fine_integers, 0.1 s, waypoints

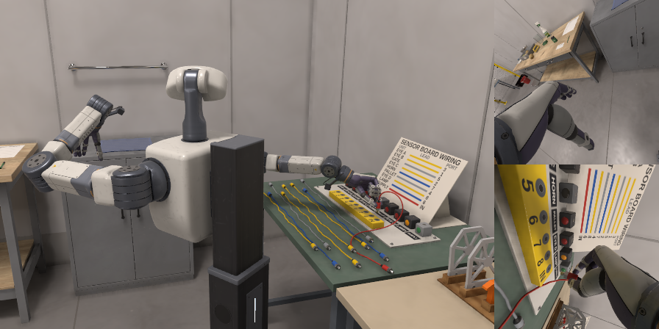R -299 -627 102, -76 33 -56, -39 -92 0, 2, tips 17 35 124, 16 60 126, 6 45 62, -10 43 56, -22 42 51. L 600 -9 279, 0 0 -100, -100 0 0, 96, tips 15 12 123, 21 -106 124, 4 -106 125, -13 -107 122, -28 -104 102. Base. Camera -799 889 710, 57 -77 -29, -80 -59 0
-29862,-62684,10213,-25665,5250,13642,181,1701,3545,12425,1555,5966,12567,626,4485,6221,-1044,4260,5602,-2200,4165,5101,60033,-896,27884,22223,-22196,2,9600,1503,1196,12309,2111,-10564,12424,399,-10617,12530,-1256,-10692,12153,-2815,-10435,10223,0,0,0

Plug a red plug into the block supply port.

-29854,-62894,9146,-25695,5236,13702,0,1701,4245,12225,1655,5165,12267,609,4502,6324,-1016,4231,5612,-2148,4135,5114,60065,-862,27867,22226,-22195,-4,9600,1502,1196,12309,2111,-10564,12425,399,-10617,12531,-1256,-10692,12153,-2816,-10435,10223,-12,13,-1
